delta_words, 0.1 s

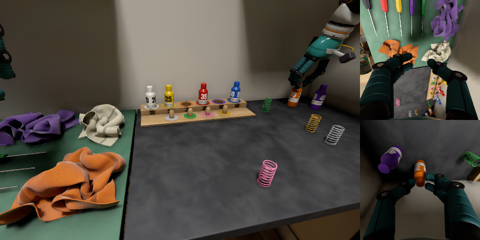R 413 146 534, -7 96 27, -97 0 -23, 18, tips 0 -18 145, 12 18 146, -12 17 146. L -239 50 201, -6 94 34, -17 -34 92, 30, tips 0 24 145, 12 -24 146, -12 -23 146. Base. Head -14 29. Camera 232, 0 48 88, 100 0 0

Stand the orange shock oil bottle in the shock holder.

R right 0 close 8t500505500i500497500m500495500 L right 0 close 1t500500500i500500500m500500500 B500500500
